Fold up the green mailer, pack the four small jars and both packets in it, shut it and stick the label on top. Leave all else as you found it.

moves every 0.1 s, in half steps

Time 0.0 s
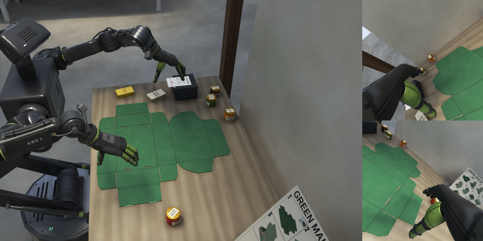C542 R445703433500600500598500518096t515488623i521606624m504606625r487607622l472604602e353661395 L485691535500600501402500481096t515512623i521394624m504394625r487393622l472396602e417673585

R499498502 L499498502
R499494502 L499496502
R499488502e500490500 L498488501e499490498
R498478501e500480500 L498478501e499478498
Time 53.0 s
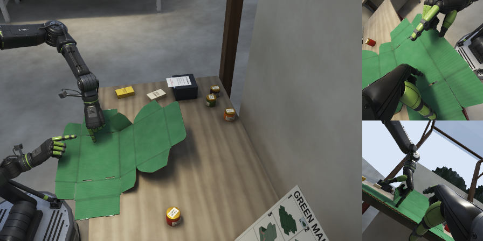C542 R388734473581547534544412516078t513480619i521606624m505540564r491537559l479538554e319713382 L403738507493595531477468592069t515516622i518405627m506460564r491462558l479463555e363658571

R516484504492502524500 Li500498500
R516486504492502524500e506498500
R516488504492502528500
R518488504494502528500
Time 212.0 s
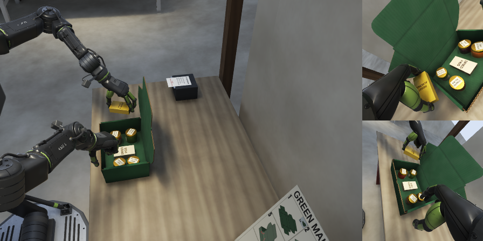C542 R432708441499600500556500583060t515509624i524584626m506584626r490540566l479539559e407629352 L434714513499600501401499517082t515500625i524401626m506405626r490458556l478459551e359644573

L516508397500522502500
R498498502500500500500 L514512397498524500500
R498498500 L514514397498524498500e563516444
L513516399498522498500e562514438
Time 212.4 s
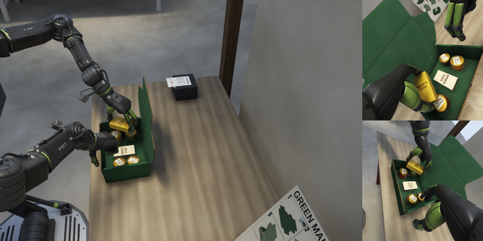C542 R432708441499600500556500583060t515509624i524584626m506584626r490540566l479539559e407629352 L438717490499600501406498534082t515500625i524401626m506405626r490458556l478459551e374647562

L513516409498518500500e554516440
L512514425498516500500e541512450
L505508458e523508470
L500500490500502498500e506504491
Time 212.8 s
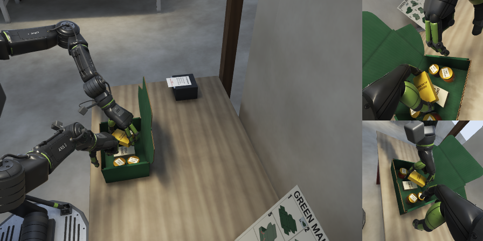C542 R432708441499600500556500583060t515509624i524584626m506584626r490540566l479539559e407629352 L440720477499600500410499543082t515500625i524401626m506405626r490458556l478459551e383649552

hold
hold
R498498502
hold
R500498502 L497498503
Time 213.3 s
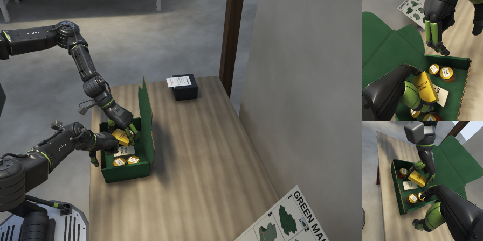C542 R432708441499600500556500583060t515509624i524584626m506584626r490540566l479539559e407629352 L441720477499600500410499543082t515500625i524401626m506405626r490458556l478459551e382649552

R499498504 L497500505
R497498503
hold
hold
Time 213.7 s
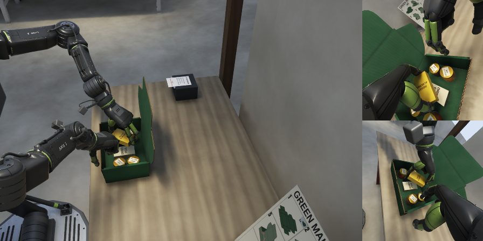C542 R432708441499600500556500583060t515509624i524584626m506584626r490540566l479539559e407629352 L440720478499600500410499543082t515500625i524401626m506405626r490458556l478459551e382649552

hold
L500526500
L504556499500500498500
L502558500
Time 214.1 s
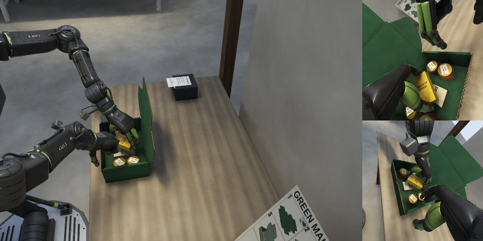C542 R432708441499600500556500583060t515509624i524584626m506584626r490540566l479539559e407629352 L441728478499600501410499543082t515500625i524401626m506405626r490458556l478459551e382654551

L500544502
L498532500
L498524500
L498510502
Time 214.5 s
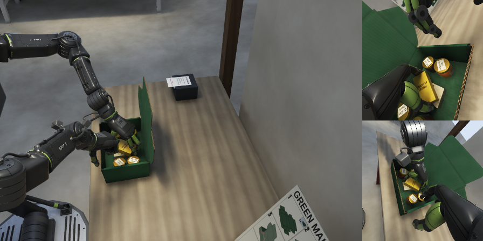C542 R432708441499600500556500583060t515509624i524584626m506584626r490540566l479539559e407629352 L441735478500600501410499543082t515500625i524401626m506405626r490458556l478459551e382659549

L498502502
hold
hold
Rt500506500i500495500m500494500 Lt501483501i499506502m500507500l500499500
Rt500502500i500500499m500499500 Lt500494501i500502501m500502500
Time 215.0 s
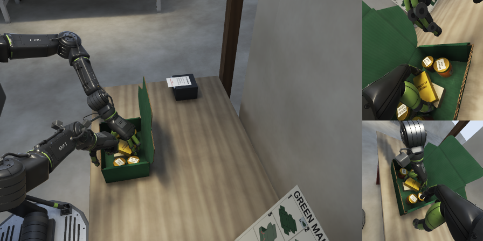C542 R432708441499600500556500583055t515512625i524581626m506582626r490540566l479539559e407629352 L441735478500600501410500543083t515500625i523400626m506405626r490458556l478459551e382660549

Rt500509500i500496500m500495499r500500499l500500499 Lt500501500i500499500m500499500l500501500
Rt500504500i500495500m500494500r500500501l501500500 Lt500503500m500497500l500501500
Rt500504500i500495500m500495500 Li500499500m500497500
Rt500503500i500495500m500495500r500500501l500500501
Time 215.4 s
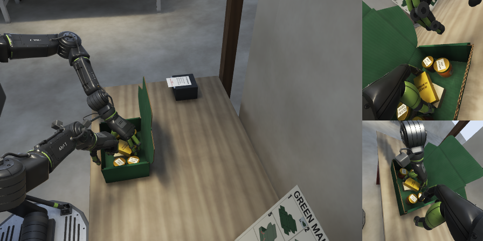C542 R432708441499600500556500583044t515517625i524576625m506576626r490540566l479539560e407629352 L441735478500600501410500543089t515504625i524399626m506401626r490458556l478459551e382659549

Rt500504499m500498499
Rt501512498i500494499m500494498r500500497l500501498
Rt500503500i500498500m500498500r500500499l501500500 Li500503501
Rt500508499i500495499m500495499r500500498l501500498 Li500505501
R502492498500502500500t499495501i500501501m500502501r500500501l500500501 L498494502
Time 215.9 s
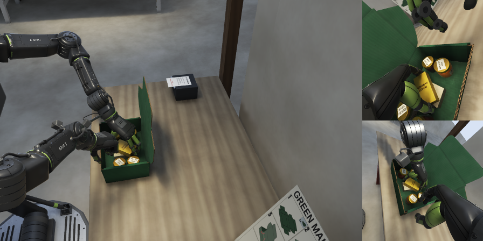C542 R432708441499600500556500583032t515525624i524572625m506571625r490540565l479539559e407629352 L441735478500600501410500543088t515504625i524401626m506401626r490458556l478459551e382659549

R526466493503510507500 L498472502e505476503
R550438486505522513500 L498446502t500499500
R561426482507528516500 L495422503500498502500
R563428483509528516500 L494408509495492503500t500503500i500498500m500498500r500502502l501501502
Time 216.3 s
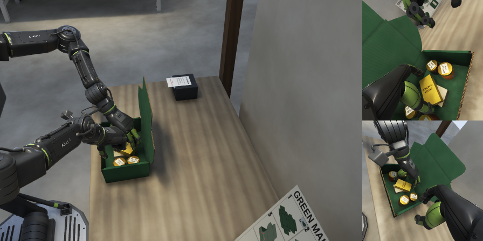C542 R442698439491600505567502574038t515521624i524573626m506573625r490540566l479539559e405623351 L441725478500600500409500542086t515503625i524404627m506401626r490458556l478459551e382653551

R558440486509528516500 L493402525490482508500i500497499r500501504l501501505
R552450487509530516500 L491406543485474511500t500503500i500497499l501501504e474450537
R550462488509530516500 L490412555483472511500i500498499r500501506e464454543
R549468490509530516500 L489418561483470511500l500500502e460462545
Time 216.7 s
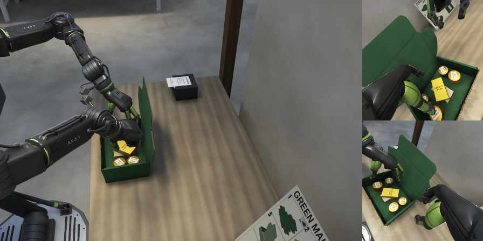C542 R454686436481597515581507558038t515521624i524573626m506573625r490540566l479539559e404621351 L440705486494599490403497526091t515507624i523404627m506399626r490459561l478461555e376642560

R549478492507530516500e505502507 L490428565483470513500r500501505e456470542
R551482492507528516500e515496524 L492434566483470511500r500500502l500500502
R552494495508528518500 L496442569483470511500r500500502
R552500497508526520500 L501448574483470511500l501500502
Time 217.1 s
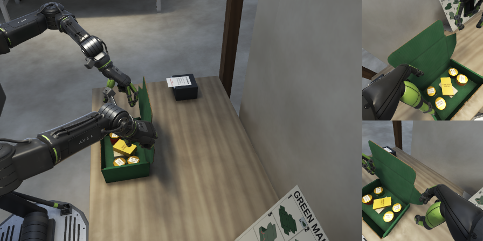C542 R465683434473593526590515540038t515521624i524573626m506573625r490540566l479539559e407621355 L438691500490596475400491503091t515507624i523404627m506399626r490460566l478461558e366636569

R551506499508526522500 L514452581484470507500
R549508500506524520500 L524460587487472505500
R529506500504516511500 L536476589488478508500l500500501
R508500500 L549492586488482510500
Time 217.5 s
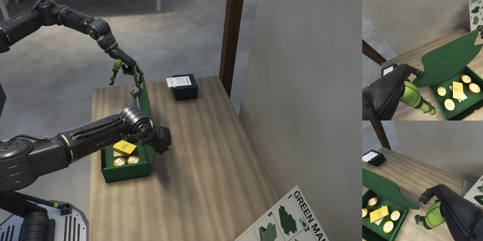C542 R475685434465587535593527526038t515521624i524573626m506574625r490540566l479539559e411624361 L442683516492593464402486486091t515507624i523404627m506399626r490460566l479461559e359636573

L552508574487486514500e523508487
L547516559486490516500e535508479
L528512533492494510500
L508504510
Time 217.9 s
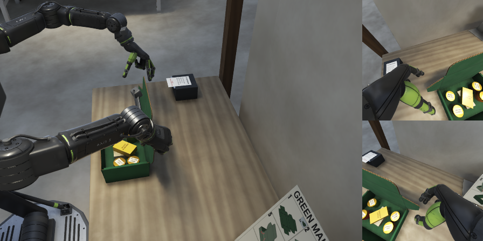C542 R475685434465587536593527525038t515521624i524573626m506574625r490540566l479539559e411624361 L453685531486588454406474479091t515507624i523404627m506399626r490460566l479461560e363637570

hold
hold
hold
hold
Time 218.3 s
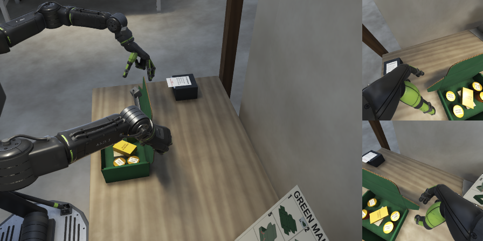C542 R475685434466587536593526525038t515521624i524573626m506574625r490540566l479539559e411624361 L453685531486588454406473478091t515507624i523404627m506399626r490460566l479461560e363637570

L500500498
hold
L498498498
hold
hold
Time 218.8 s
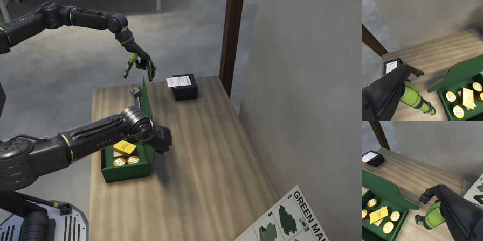C542 R475685434465587536593527525038t515521624i524573626m506574625r490540566l479539559e411624361 L454685531486588454406473478091t515507624i523403627m506399626r490460566l479461560e364637570

R497508505500496500500t501504500i500497500m500499500 L494506491t500489500i500504499m500511500
R495518513500494502500t501508499i500495499m500497499r500500498l500500498 L493518484500498502500
R496522518500494502500t500503500i500498500m500499500r500499500l501500500 L492522482t500490499i500504498m500511499
R497520516500494502500t500498500i500501500m500499500r500500501 L494520482t500491499i500506498m500511499
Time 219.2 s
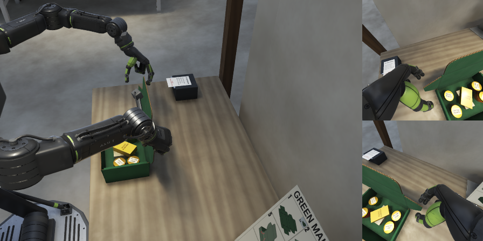C542 R475689437463586534592528529030t515525624i524570626m506572625r490540565l479539559e413626363 L453689528485587454407472478071t515495624i523408626m506411625r490460566l479461560e364639570

R495520513l500500501 L496520483t500489500i500509500m500512500
R493518515500498500500 L499518484t500488500i500512500m500512500
R491518514 L501518484t500489500i500512500m500512500
R491518512 L501518484t500491500i500511500m500505500
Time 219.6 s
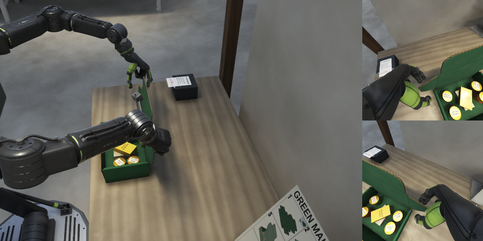C542 R474693440462586533591528530034t515522624i524571626m506572625r490540566l478539559e414629365 L453694524485587454407472478042t515482624i523423625m506427625r490460566l479461560e365640569

R493518513e505502513 L499518484t500493500m500505500
R493518515 L501518484t500498500i500505500m500503500
R491516514 L501518484t500497500i500504500
R491518512 L501518486t501496499i500504499m500502499r500500499
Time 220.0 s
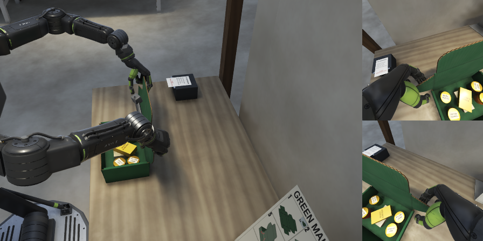C542 R472698444462586533591528530034t515522624i524571626m506572625r490540566l478539559e415629368 L454698521485587454407472478032t515477624i523430626m506430625r490460566l479461560e367642568

L498510489t500498500i500502500m500501500
R496502501 Lt501495499i500503499m500503499l500500499
Lt501491498i500505499m500505499r500499498l500500497
L498498498t500501500i500499500m500499500r500500501l501500500
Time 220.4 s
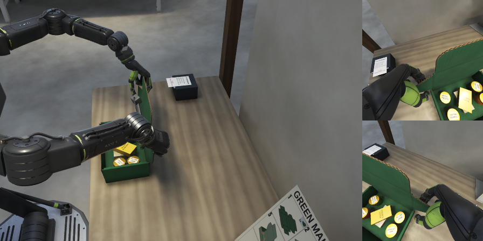C542 R472698444462586533591528530034t515522624i524571626m506572625r490540565l478539559e415630368 L454699520485587454407472478020t516469623i523434624m506434624r490460564l478461558e367643568

Rt500505500i500494500m500496500 Lt499499501i500502501m500503501
Li500502501r500500502l500500502
Ri500494499m500496500 Ll500500501
Rt500504500i500494499m500496500 Lt500496500i500505500m500505500
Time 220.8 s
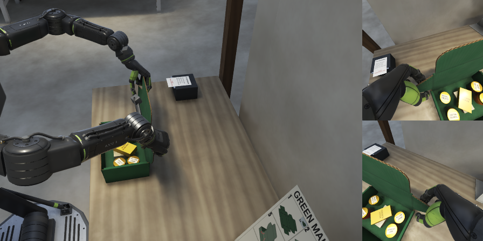C542 R472699444462587533591528530024t515527624i524565625m506567625r490540565l478539559e415630368 L454699520485587454407472478019t515470624i523436625m506436625r490460565l479461560e367643568

Rt500504500i500495500m500496500 Lt500496500i500505500m500505500
Ri500501500m500496500 Lt500496500i500505500m500505500
Rt500504500m500496500 Lt500496500i500506500m500499500
Rt500504500i500503500m500496500 Lt500496500i500506500
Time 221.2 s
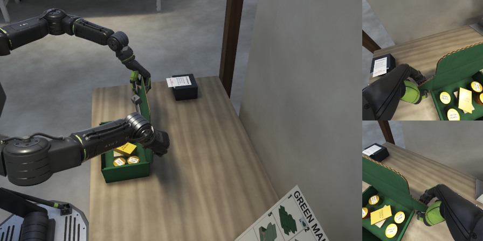C542 R472699444462586533591528530017t515531624i524565625m506562625r490540565l478539559e415630368 L454699520485587454407472478010t515465624i524442626m506439625r490460566l479461560e367643568

Rt500504500m500496500 Lt500496500i500500499
Rt500504500m500495500 Lt500496500
R498498500t500504500m500495500 Lt500496500
Rt500504500m500501500 Lt500496500i500499500
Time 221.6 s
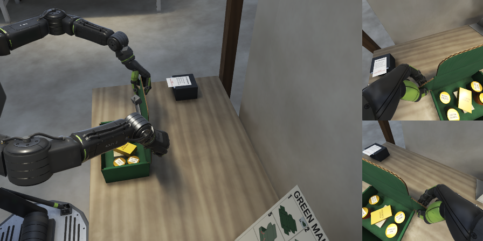C542 R472699444462586533591528530010t515536624i524565625m506557625r490540566l478539559e416630368 L454699520485587454407472478006t515461624i524441625m506438625r490460566l479461560e367643568

Rt500504500 Lt500496500i500499501
Rt500504500 Lt500494498i500503500m500504499l500500499
Rt499504500 Lt502484493i499508497m500509496r500500497l500500497
Rt499504500 Lt503475487i498513495m499514494
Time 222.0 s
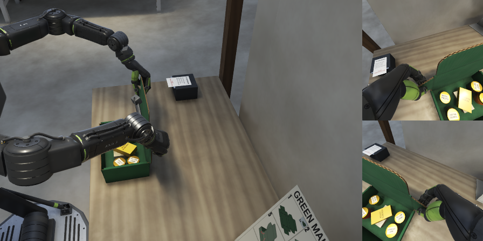C542 R472699444462586533591528530007t515541624i524565625m506560625r490540566l478539559e416630368 L454699520485587454407472478000t516456623i524442625m506442624r490460564l479461558e367643568

Rt500503498i500497499m500497499r500500499 Lt503474486i497514494m499512494r500500497l501500497
Rt502512495i499492498m500492497r500500498l501500498 Li497514494r500500497l501499498
Rt503522490i498487497m499488495r500500497 Lr500500497l501499498
Rt503523489i498489496m499488494r500500497l501500497 Lr500500497l500500498
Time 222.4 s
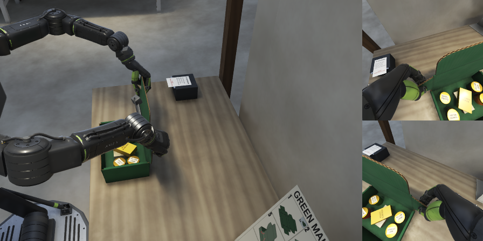C542 R472699444462586533591528530000t515545623i523559624m506558625r490540564l479539558e416630368 L454699520485587454406472478000t515455623i523442625m505442624r490460561l479460555e367643568

Ri499492497m499487494r500500497 L496496499500498502500r500500497l500500498
R494496499500508500500t503522489i499492497r500500497l500500498 L494496499500492502500
R493496496498516500500m499486494r500500497l500500498 L492496498500486500500r500499498l500499498e502490500
R491496496498520500500t503523488i499491497r500500497l500500498 L490496498500482500500
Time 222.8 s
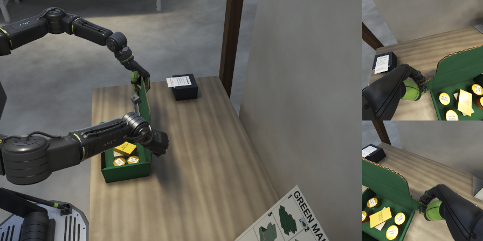C542 R472699444464587535593528525000t515545623i523559624m506558625r490540561l479539555e415628367 L453699520488587453408472472000t515455623i523443625m505442624r491460558l479460553e367642568

R489496496498520500500m499486493r500500497l500501498e497474503 L490496498502482500500
R491496496498520500500t503525487m499485492l500501498e497474503 L490496498502482500500t504476488m500512495r499499499l500499499
R493498496498520500500r500501498l500501498e498490500 L492496498502482500500
R491498496498520500500l500501498e498498498 L492498498502482500500
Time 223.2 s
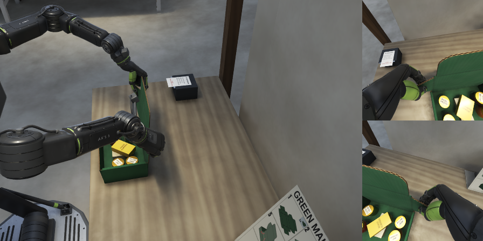C542 R470699444471587540596528509000t515545623i523558624m504558625r491541558l478541552e414624367 L452699519495588453413473458000t515455623i523443625m506442624r490458557l478458552e366640569

R491496496498520500500e498494500 L492496498502482500500r500499499
R491496496498520500500r499501499l500501499e500498500 L491496496502482502500
R491496496498520500500e500504498 L491496496502482502500
R491496496498522502500 L491496496502482500500
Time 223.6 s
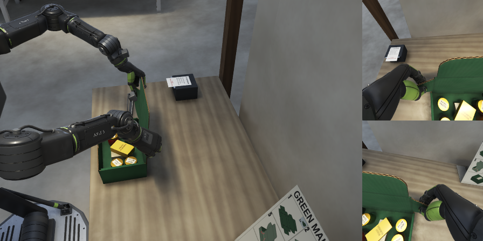C542 R469699444478588542596527494000t514545623i523557624m504559625r490542556l478542551e413623366 L451699519501589454420473446000t515455623i523444624m506441624r490458556l478458551e366639569

R490496498498522502500m501484492r500502499 L491496496502482500500
R490496500498520500500 L493496496500482500500i498511495m499514493r500499499
R490496500498520500500 L493496496500482500500
R490496500498520500500e503502507 L493496496502482500500
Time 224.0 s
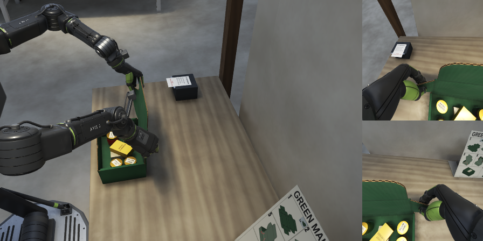C542 R468699444484589544594527479000t514545623i523556623m507560625r490543556l478542551e413621367 L450699518507589455428473436000t514456623i522445624m507441625r490457556l478458551e366638568

R491496502498520500500e505512505 L493496494502482500500
R489496502500520500500e505510505 L493498494500482500500
R489496504500520500500t506524488m498482491 L493496494500482500500
R489496504498520500500 L491498492502482502500
